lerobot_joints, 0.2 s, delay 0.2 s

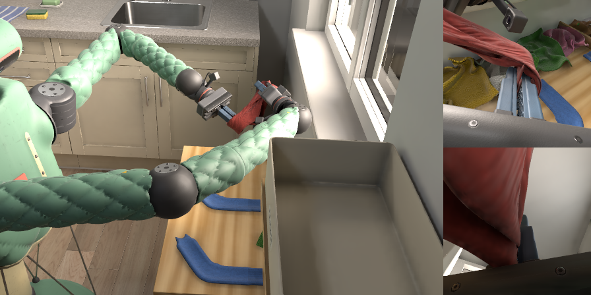R joints 98 -14 -99 58 18 63 131, 643 542 283, -69 72 4, -46 -48 75, 4. L joints 81 101 -77 140 55 -27 31, 602 423 208, 87 -36 -33, -43 -89 -16, 4. Torso joints 463. Camera 897 -750 933, -23 79 -56, 96 29 3
{"right_j1.pos": 97.9, "right_j2.pos": -14.1, "right_j3.pos": -98.9, "right_j4.pos": 57.9, "right_j5.pos": 17.6, "right_j6.pos": 63.0, "right_j7.pos": 130.8, "right_grip.pos": 4, "left_j1.pos": 81.2, "left_j2.pos": 100.9, "left_j3.pos": -77.5, "left_j4.pos": 140.3, "left_j5.pos": 55.2, "left_j6.pos": -26.6, "left_j7.pos": 31.2, "left_grip.pos": 3, "t1.pos": 463.5}

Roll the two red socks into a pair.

{"right_j1.pos": 98.5, "right_j2.pos": -14.9, "right_j3.pos": -100.5, "right_j4.pos": 57.5, "right_j5.pos": 18.8, "right_j6.pos": 63.9, "right_j7.pos": 132.2, "right_grip.pos": 3, "left_j1.pos": 79.7, "left_j2.pos": 101.0, "left_j3.pos": -76.0, "left_j4.pos": 140.4, "left_j5.pos": 53.4, "left_j6.pos": -26.7, "left_j7.pos": 21.9, "left_grip.pos": 0, "t1.pos": 462.4}
